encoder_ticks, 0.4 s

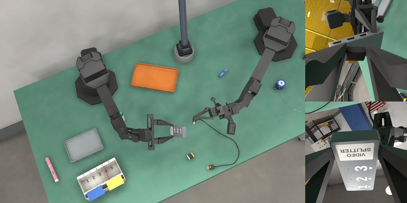R joints 15 20 120 104 69 -113, 432 -181 138, 15 98 -12, -87 19 45, 45. L joints 44 34 83 109 46 -12, 418 -70 188, 5 -99 -10, -36 7 -93, 22. Camera 891 -311 1517, -41 6 -91, 23 97 -5
2215,2272,3411,3229,2838,760,45,2549,2436,2989,3293,2576,1917,22

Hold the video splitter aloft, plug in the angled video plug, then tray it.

2246,2299,3396,3390,2837,637,35,2600,2433,2960,3402,2494,1904,12
